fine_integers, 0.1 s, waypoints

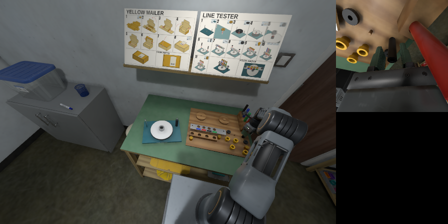R 566 -252 68, 0 1 -100, 59 -81 -1, 38. Base. Camera 17 184 774, 65 15 -74, 22 -98 0
56590,-25202,6815,-29786,-9743,-40,3786,0,0,0

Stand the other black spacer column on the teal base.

56596,-25206,6840,-29786,-9727,-22,886,30,0,-9
